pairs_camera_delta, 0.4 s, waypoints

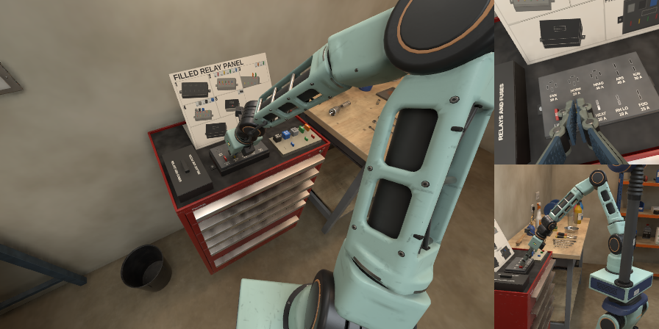R -49 -45 754, -24 23 94, 87 -37 31, 3. Camera 609, 0 -66 -75

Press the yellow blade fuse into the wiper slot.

position x=+1 y=+3 z=+4 rotation rx=-1.2 ry=+0.4 rz=-0.2 grip=-3
